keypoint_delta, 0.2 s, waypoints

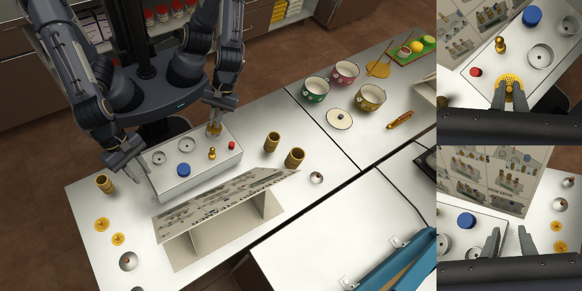R -180 720 318, 39 87 -32, -63 0 -78, 31. L 32 754 532, -14 91 -38, -94 0 34, 11. Base. Camera 918, 5 86 51, 100 -6 0

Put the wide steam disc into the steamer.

R500500500500500500500500500 L451496473501499500479499504 B500500500
